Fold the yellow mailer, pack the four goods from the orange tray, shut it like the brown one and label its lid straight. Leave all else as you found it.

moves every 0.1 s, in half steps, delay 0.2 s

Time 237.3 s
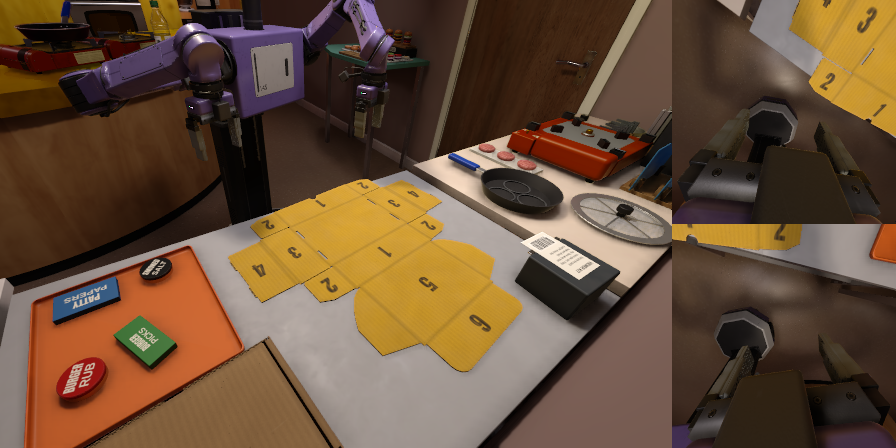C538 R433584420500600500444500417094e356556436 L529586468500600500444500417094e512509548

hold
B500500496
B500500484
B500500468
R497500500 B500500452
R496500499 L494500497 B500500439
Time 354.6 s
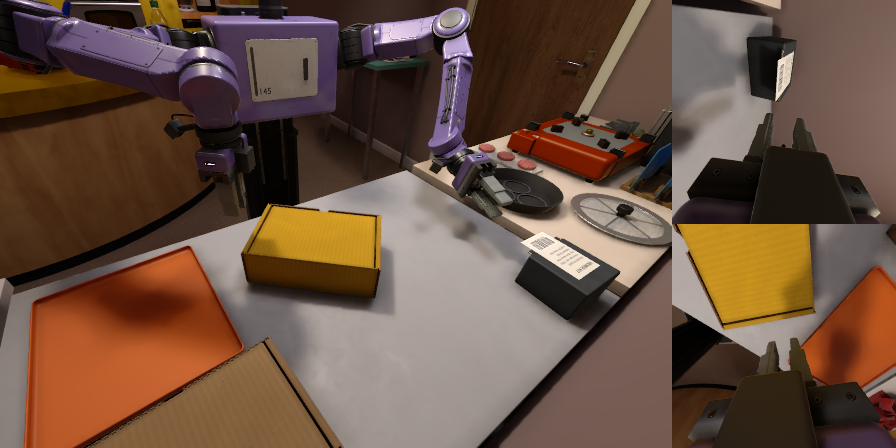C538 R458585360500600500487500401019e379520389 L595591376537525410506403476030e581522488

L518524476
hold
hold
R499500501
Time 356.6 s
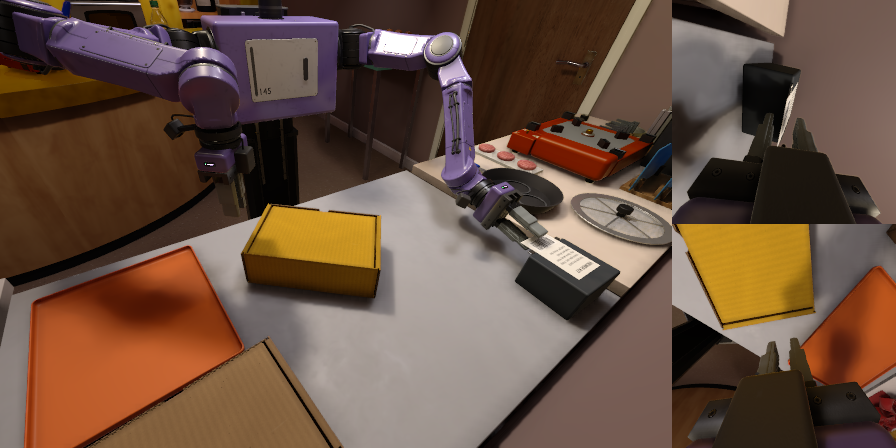C538 R457585360500600500487500401019e379520389 L609599362550521416510402482030e575534472

hold
hold
hold
L499504501506500503500
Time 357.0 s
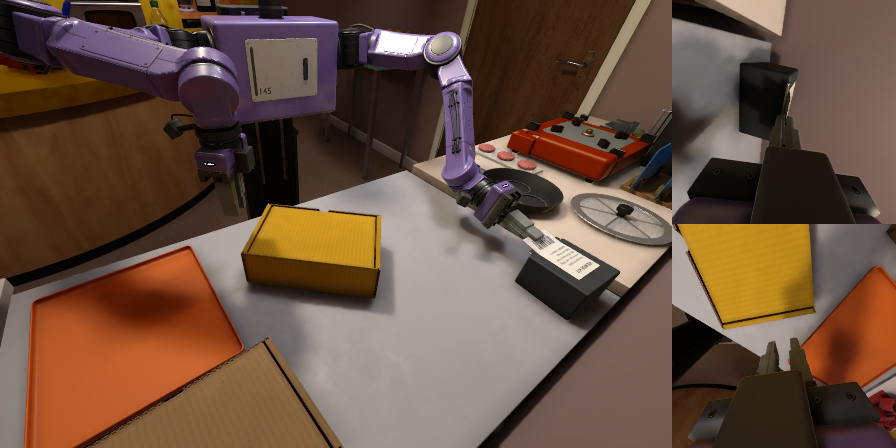C538 R457585360500600500487500401019e379520389 L609598361550520416510402483000e575534472

L499496501513500507500
L499486504520500511500
L499476504526500514500
L499468504526500514500
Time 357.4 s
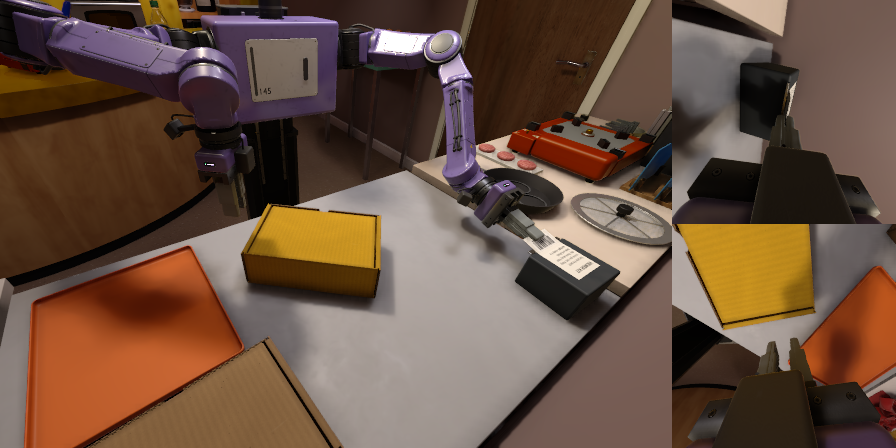C538 R457585360500600500487500401019e379520389 L609598361549524416512403479000e575533472

L497466503526500514500
L493452510521500513500
L485426518
L469408528
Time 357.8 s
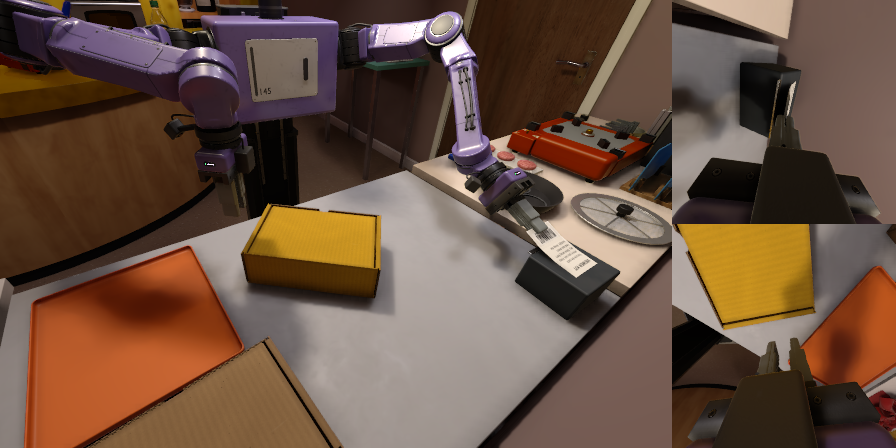C538 R457585360500600500487500401019e379520389 L609593362547540421520408466000e573524473

L444406531501502501500
L417424525501508501500
L394452513503514500500
L380480505504520501500
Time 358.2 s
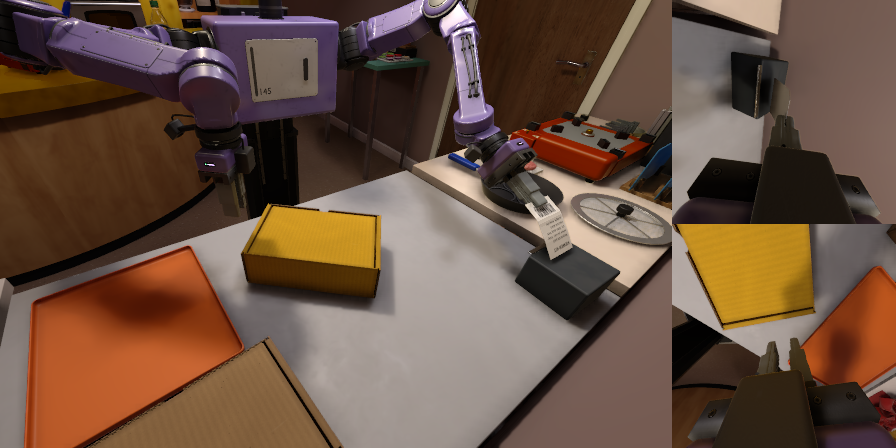C538 R457585360500600500487500401019e379520389 L602579367545544422522410462000e571509477

L371496499504524501500
L370500498504526501500
L370502498504526501500
L370502498504524501500
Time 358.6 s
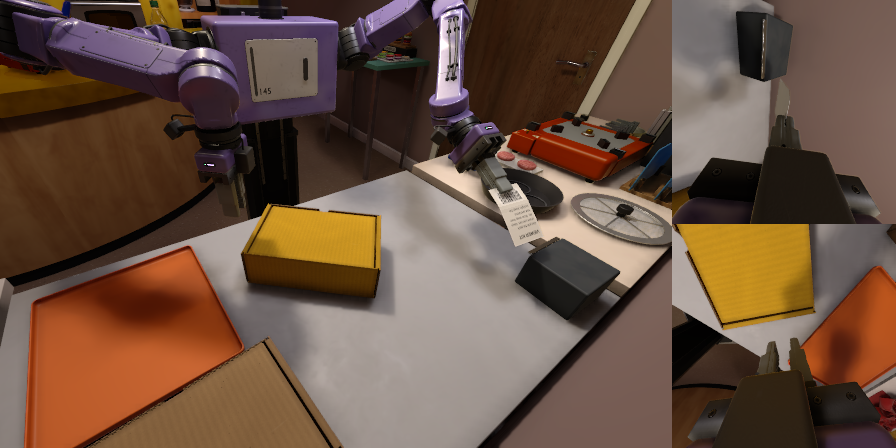C538 R457585360500600500487500401019e379520389 L582575367536546419518411458000e567500480

L368502497504524501500
L370504498504524501500
L370504498504526501500
L370502498504526501500
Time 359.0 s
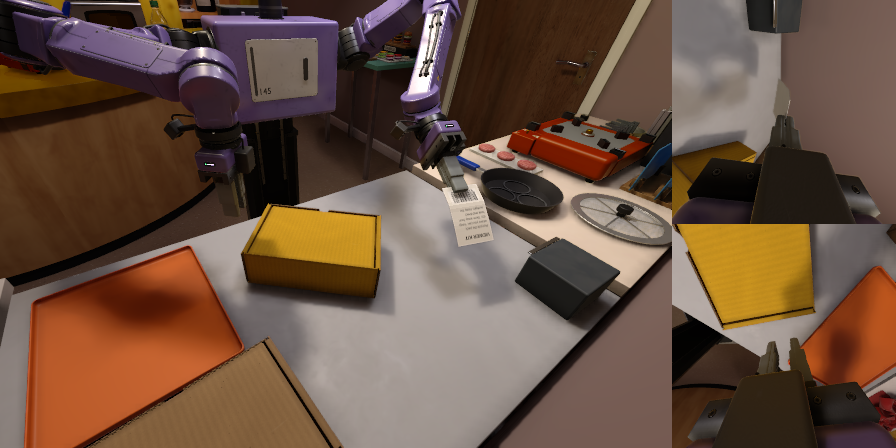C538 R457585360500600500487500401019e379520389 L560575367524548416512412454000e563497478

L370502498503526500500
L368502499503524500500
L370502498504524501500
L370502498504524501500
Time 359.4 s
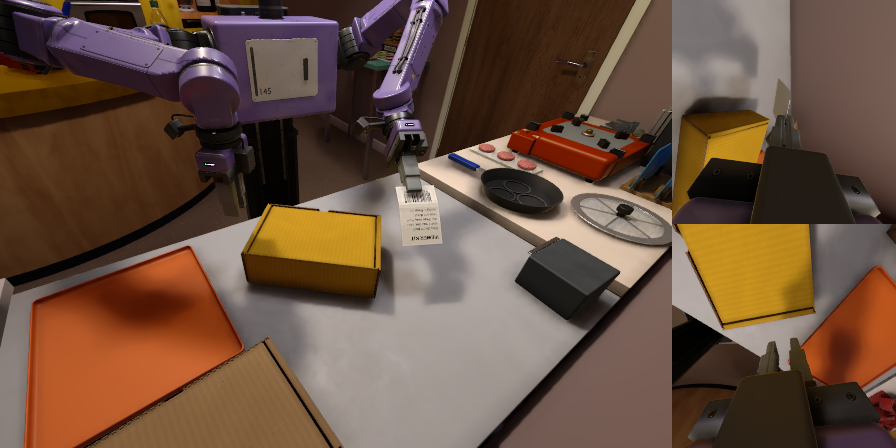C538 R457585360500600500487500401019e379520389 L538576366511550414505413450000e558495474

L370502498504526501500
L371502499504524501500
L374502499504524501500
L388502499501518501500
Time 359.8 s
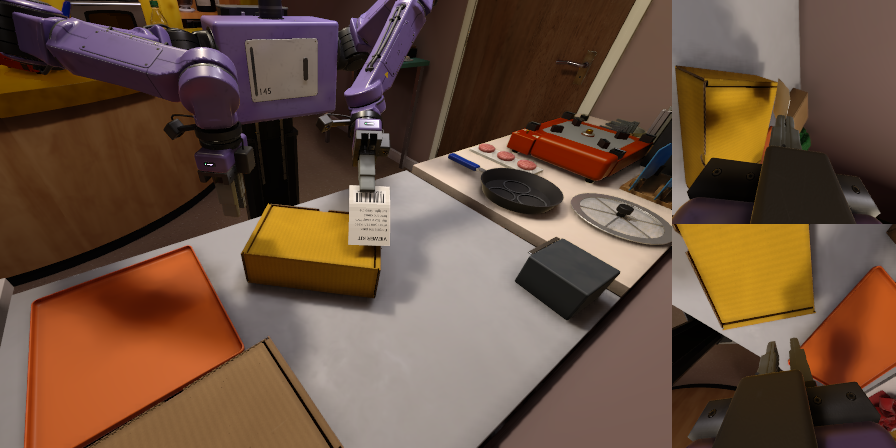C538 R457585360500600500487500401019e379520389 L516576365499552415498415448000e551494469

L408502499
L439502499500504500500
L469500500
hold
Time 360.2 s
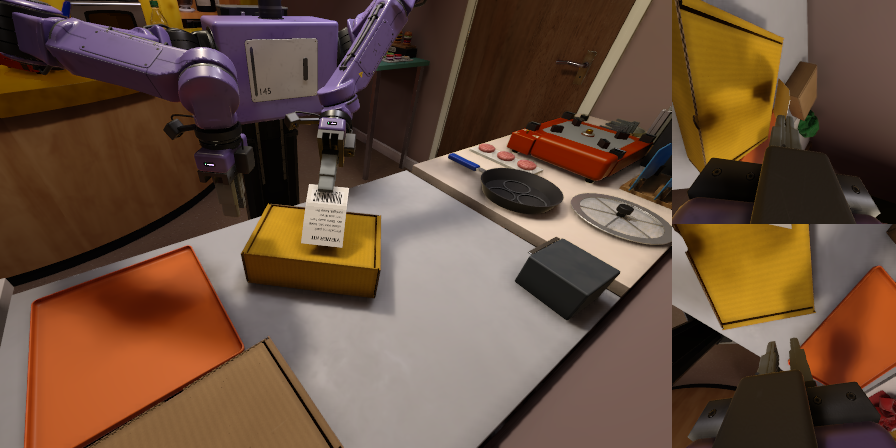C538 R457585360500600500487500401019e379520389 L498577365490553416494415447000e543494463

hold
hold
R517500497 L500514503
R537500494 L499528504
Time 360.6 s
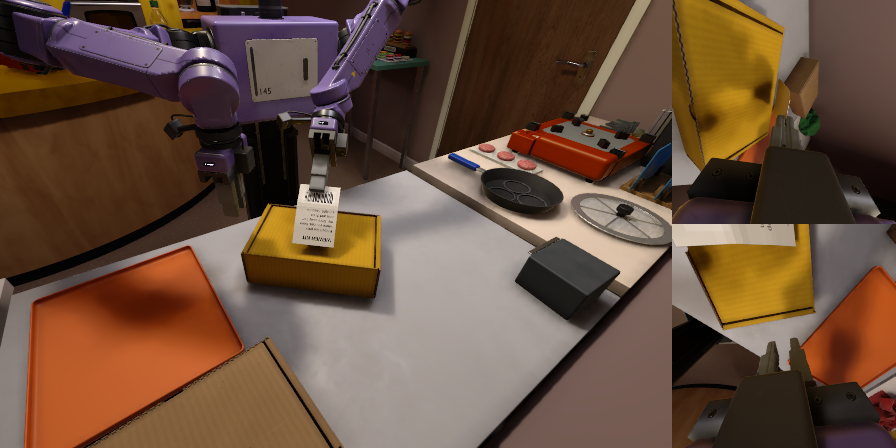C538 R457585360500600500487500401019e379520389 L496576365490553416494415447000e540493462

R566502490 L500542508
R590502485 L503544514
R607504482500498500500e603496475 L504546521e510522487
R616504482e612502478 L504544527
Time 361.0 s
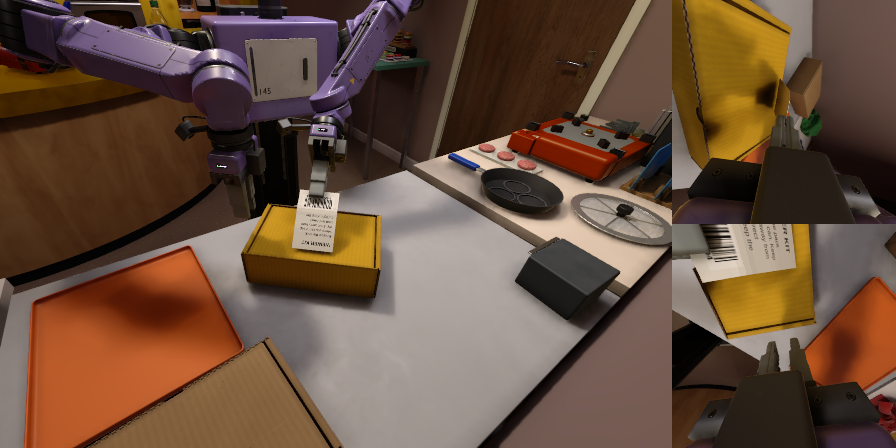C538 R464586359500600500487500401019e384519387 L495581366490553416493415447000e541496461

R619506482e617508484 L503544525
R616514482e616514491 L503544523
R595542487 L503544517
R568568491 L503540511
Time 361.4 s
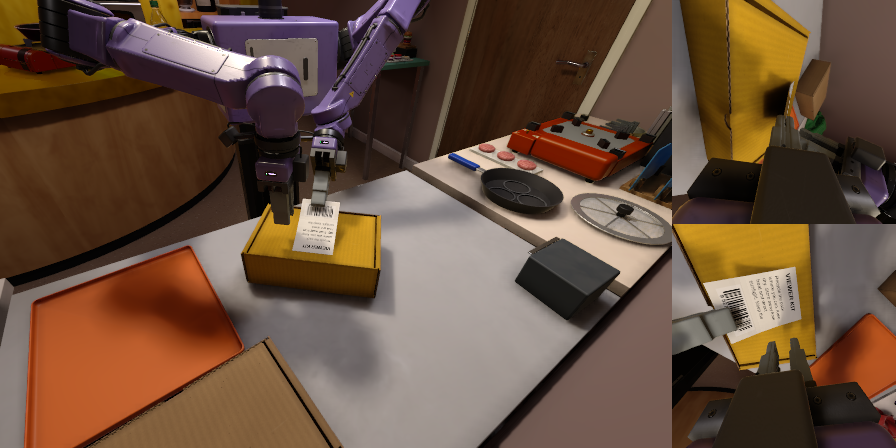C538 R483586356499600500488500401019e403518384 L496589370490553416493415447000e543500459

R537568494 L499528507
R514548494 L499514504
R503526497 L499504501
R497518500
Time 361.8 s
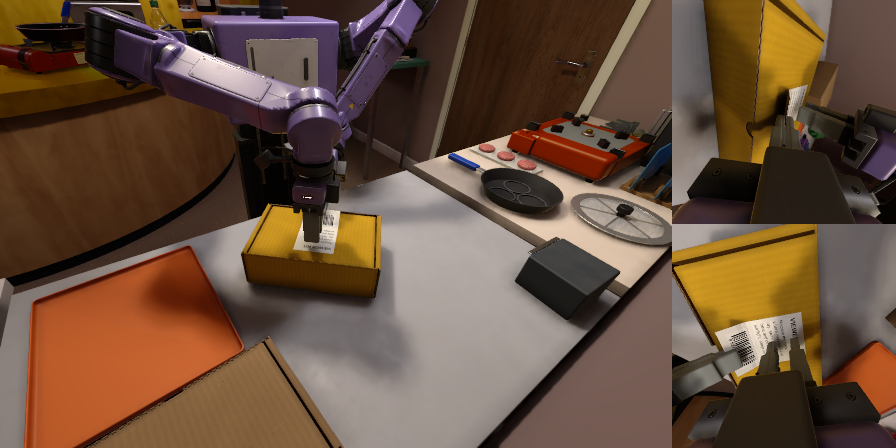C538 R494596355499600500488500401019e417523383 L496595372490553416494415447000e544504456

hold
R500508500 L500498500
hold
hold
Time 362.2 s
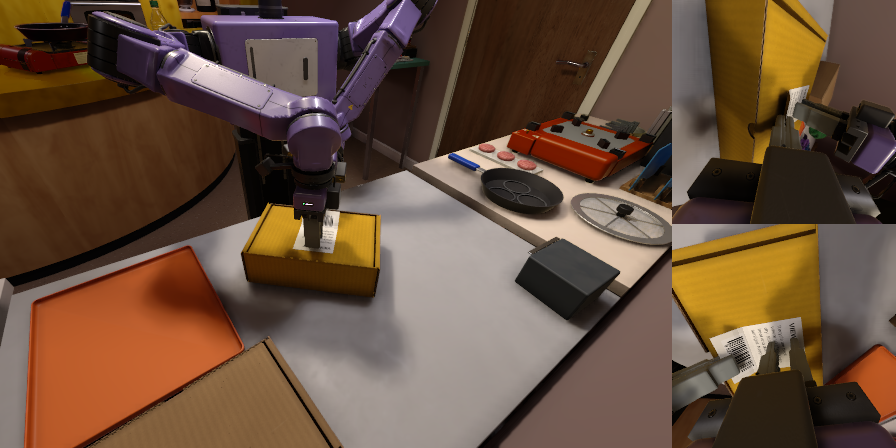C538 R494598355500600499488499401019e418525383 L496595372490553416494416447000e544505456

L500496500499500501513
L501494504
L501492510
L503490520
L503486523
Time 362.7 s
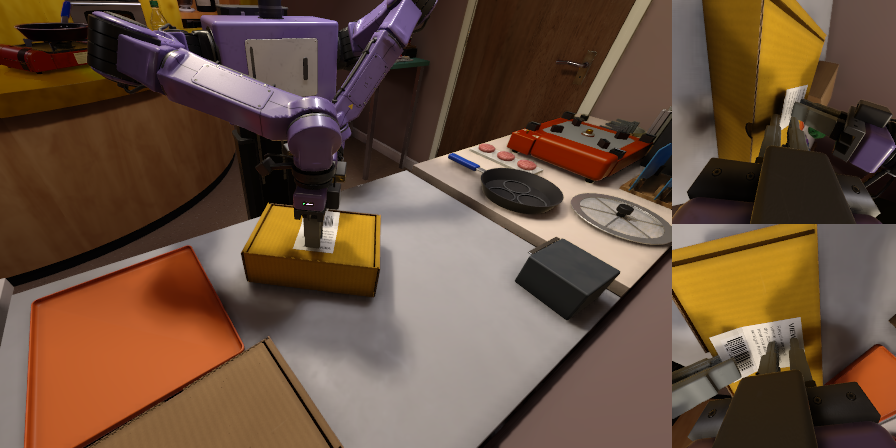C538 R495598355500600499488499401018e418524383 L496595372490553416494415447013e544504456

L503486523
L504486524
L510486521501500499500
L541484510504500499500
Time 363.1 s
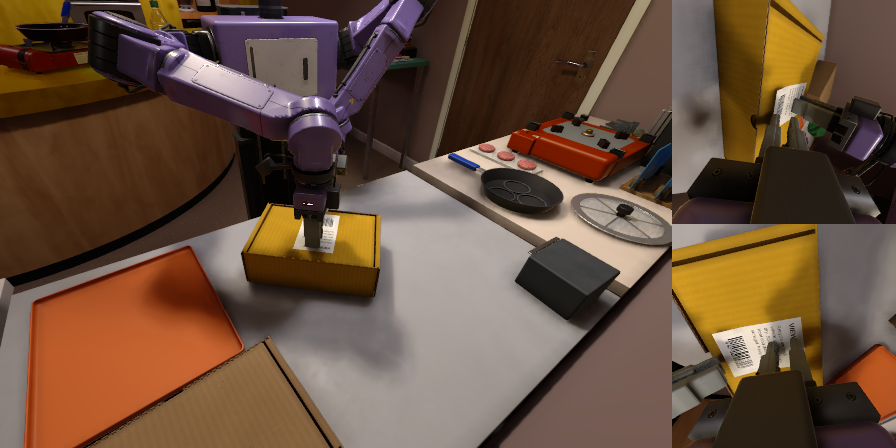C538 R495598355500600499488499401019e418524383 L496592376490553416494415447013e546502458

L576486497508500500500
L606484481510500499500
R500504500 L614486472511500500500
R500492500 L613482460513500499500
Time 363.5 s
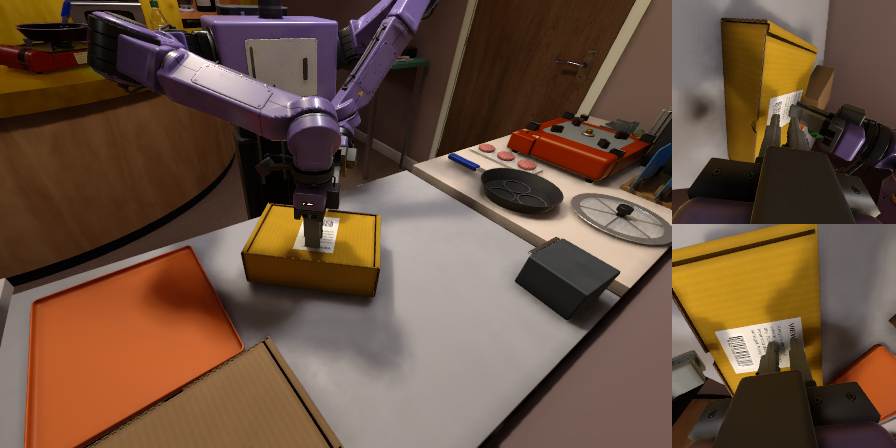C538 R495598355500600499488499401019e418525383 L504590378490555417494417445013e549499463

R500480506 L607482451513500499517
R502474521e489492500 L604478446511500497500
R503476540e487488501 L599478446510500499533
R506486554 L596476446510500499500
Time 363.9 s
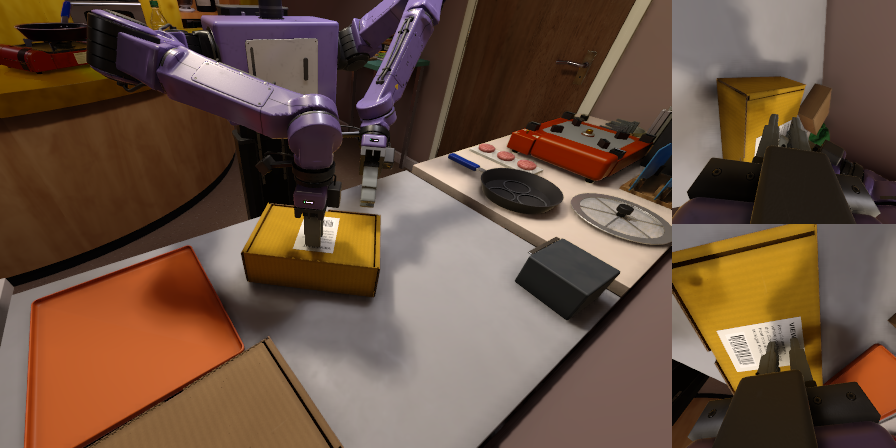C538 R495597355500600500488500401019e418524383 L523587371490561421493421440030e556497470

R507496558 L590478446510500499509
R507510555 L576480454508498500500
R506522548 L556486466507500499500
R503522531 L532492479
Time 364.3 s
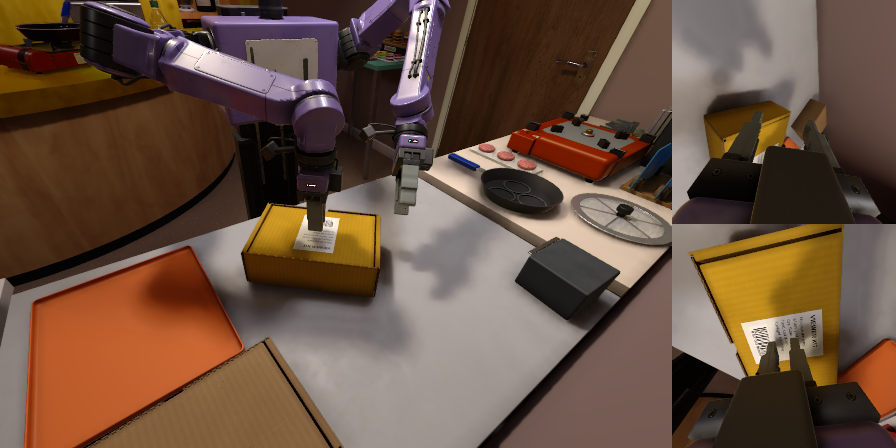C538 R496594364500600499488499401019e416522383 L539583362491565425492424435060e553495469

R500520517 L515496490501500499500
R500516506
hold
R500492500
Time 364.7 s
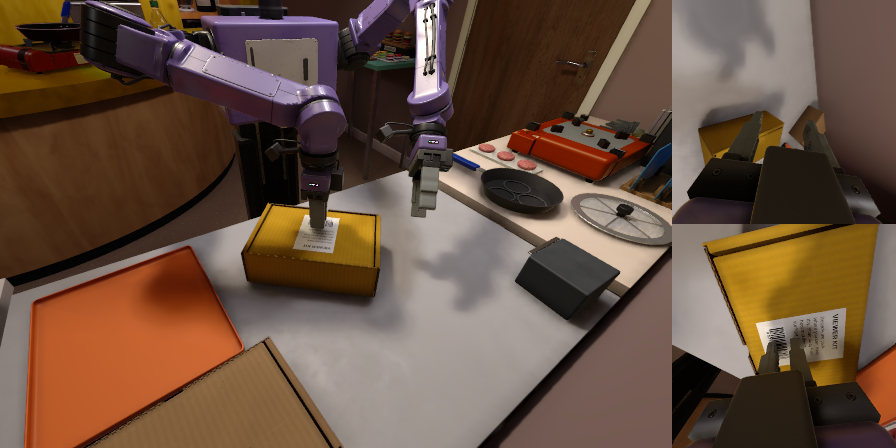C538 R496598369500600500488500401019e416521383 L545582359491567427492426433060e550495467

R497470500500498500507
R484438502e476472504
R468416504500500500522e455464506
R438416509e428464508
